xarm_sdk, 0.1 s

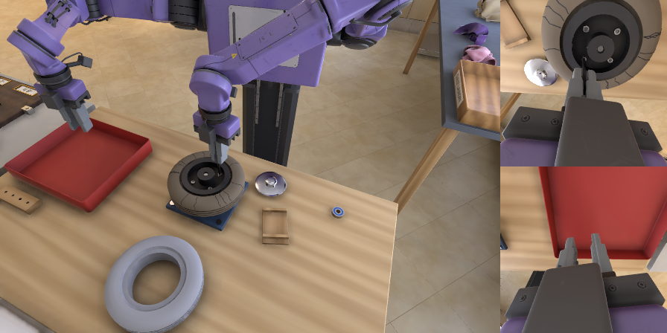R 431 -420 171, 0 0 -100, 0 -100 0, 25. L 432 -49 144, 0 0 -100, -32 -95 0, 8. Base. Camera 898 123 637, -67 -13 -73, -22 98 2
right.set_servo_cartesian([431.1, -419.8, 171.4, 179.9, 0.1, 0.2])
right.set_gripper_position(222)
left.set_servo_cartesian([432.1, -48.9, 144.4, 179.9, 0.1, -18.5])
left.set_gripper_position(73)
base.move(0.0, 0.0, 0.0)

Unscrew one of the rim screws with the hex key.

right.set_servo_cartesian([431.1, -419.9, 171.6, 179.9, 0.1, 0.2])
left.set_servo_cartesian([432.5, -51.6, 145.2, 179.9, 0.1, 22.5])
left.set_gripper_position(0)
base.move(-0.1, 0.0, 0.0)
